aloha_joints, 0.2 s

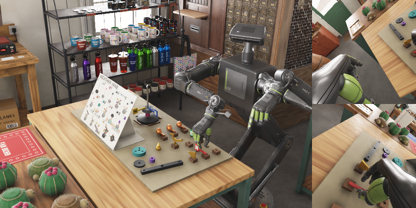R joints 88 -8 -93 83 50 -84 97, 471 175 69, 1 11 -99, 100 -1 0, 9, tips 15 30 124, 15 64 126, 6 44 75, -10 40 66, -22 39 60. L joints 15 88 25 117 90 -93 26, 372 415 273, 0 0 -100, -100 0 0, 72, tips 15 12 123, 15 -106 124, 6 -43 74, -10 -40 66, -22 -39 60. Torso joints 353. Base. Camera 1507 1309 1008, -50 -75 -42, -83 56 0
[0.263, 1.538, 0.428, 2.035, 1.563, -1.625, 0.451, 0.75, 0.015, 0.012, 0.123, 0.015, -0.106, 0.124, 0.006, -0.043, 0.074, -0.010, -0.040, 0.066, -0.022, -0.039, 0.060, 1.531, -0.140, -1.623, 1.453, 0.878, -1.465, 1.696, 0.09, 0.015, 0.030, 0.124, 0.015, 0.064, 0.126, 0.006, 0.044, 0.075, -0.010, 0.040, 0.066, -0.022, 0.039, 0.060, 0.353, 0.000, 0.000, 0.000]

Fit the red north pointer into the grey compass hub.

[0.262, 1.536, 0.428, 2.036, 1.561, -1.626, 0.451, 0.75, 0.015, 0.012, 0.123, 0.015, -0.106, 0.124, 0.006, -0.043, 0.075, -0.010, -0.040, 0.066, -0.021, -0.039, 0.060, 1.500, -0.139, -1.632, 1.452, 0.850, -1.454, 1.693, 0.08, 0.015, 0.032, 0.124, 0.015, 0.062, 0.126, 0.006, 0.044, 0.074, -0.010, 0.040, 0.065, -0.021, 0.039, 0.059, 0.353, 0.000, 0.000, 0.000]
